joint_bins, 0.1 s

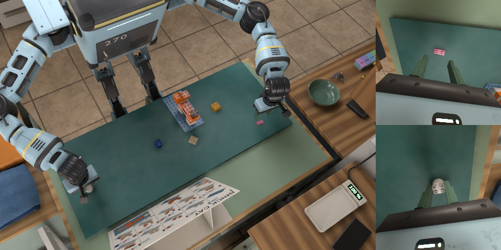R joints 92 58 -83 88 -100 79 -153, 514 -392 835, -1 1 -100, 6 -100 -1, 30. L joints 100 43 -85 67 -97 84 -163, 601 359 873, -1 0 -100, -13 -99 0, 49. Torso joints 439. Base. Camera 981 -294 2019, -38 27 -88, 51 86 4

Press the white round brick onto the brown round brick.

128 128 128 128 128 128 128 43 128 128 128 128 128 128 128 113 128 128 128 128
